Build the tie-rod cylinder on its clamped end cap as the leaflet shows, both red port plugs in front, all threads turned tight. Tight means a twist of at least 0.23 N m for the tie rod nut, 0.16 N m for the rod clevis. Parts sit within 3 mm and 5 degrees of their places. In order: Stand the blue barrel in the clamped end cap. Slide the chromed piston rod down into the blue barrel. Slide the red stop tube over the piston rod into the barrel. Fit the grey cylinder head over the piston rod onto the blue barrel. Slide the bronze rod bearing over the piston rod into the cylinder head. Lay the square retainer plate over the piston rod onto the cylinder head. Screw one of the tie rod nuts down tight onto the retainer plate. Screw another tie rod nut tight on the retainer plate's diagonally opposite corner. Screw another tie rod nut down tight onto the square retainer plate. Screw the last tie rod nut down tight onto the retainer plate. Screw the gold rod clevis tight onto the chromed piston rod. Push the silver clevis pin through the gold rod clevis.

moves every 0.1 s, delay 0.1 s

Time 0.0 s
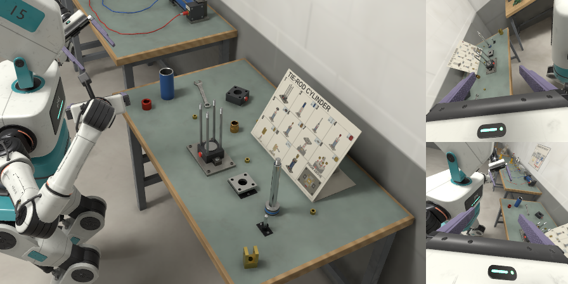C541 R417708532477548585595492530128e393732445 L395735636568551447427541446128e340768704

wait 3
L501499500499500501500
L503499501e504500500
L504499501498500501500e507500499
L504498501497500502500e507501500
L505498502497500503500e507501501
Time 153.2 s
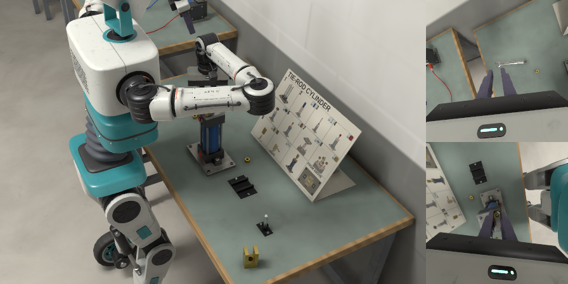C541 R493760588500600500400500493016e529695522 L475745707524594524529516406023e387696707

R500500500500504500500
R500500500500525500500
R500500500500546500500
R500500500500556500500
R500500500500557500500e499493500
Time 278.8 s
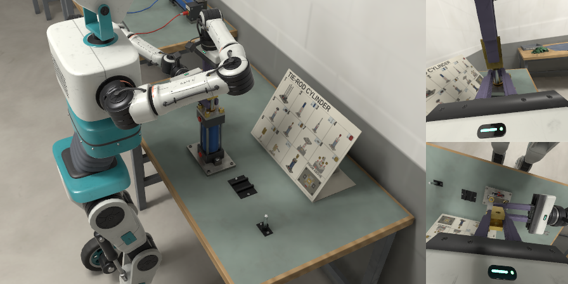C541 R496744597501600500453500588032e513680524 L498755595560509421421500439024e397737691

R500500500500556500500
R500500500500557500500
R500500499500557500500e496488499
R500500499500557500500
R500500499500556500500
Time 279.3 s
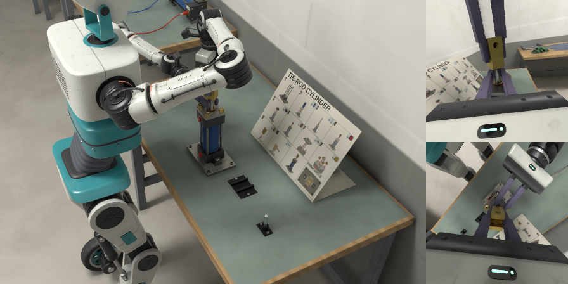C541 R496744597500600500553500585032e511674524 L498755595560509421421500439024e397737692

R500500499500556500500e494487499
R500500499500557500500
R500500499500557500500
R499500499500556499500
R499500499500556499500e492485501
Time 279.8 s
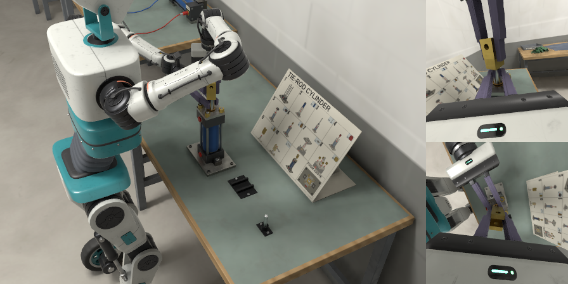C541 R496744597500600500600500494032e508668524 L498755595560509421420500439024e397737692

R499501499500556499500
R499501499500557499500
R499501499500557499500e490483502
R499501499500556499500
R499501499500556499500
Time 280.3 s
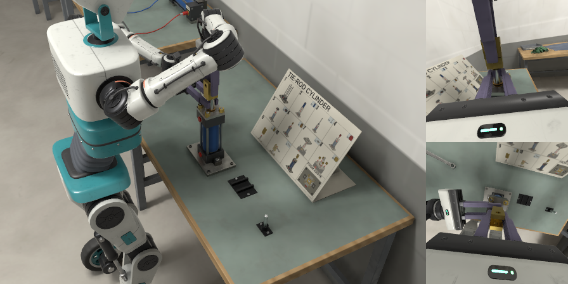C541 R496744597500600500542500409032e504660524 L498755595560509421420500439024e397737692

R499501499500556499500
R499501500500556499500e484482506
R499501500499556499500
R499501500499553499526
R499500500500533499500
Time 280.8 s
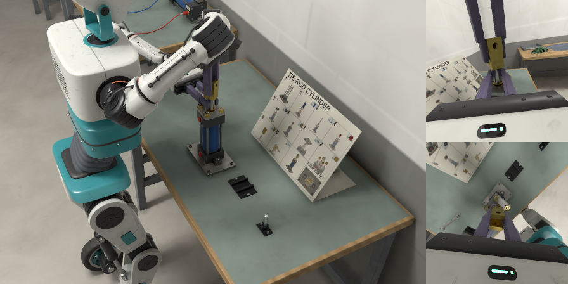C541 R496744597500600500441500419032e497652526 L498755595560509421420500439024e397738692

R499500499500511499500
R500500500
R500501500499500500500
hold
hold
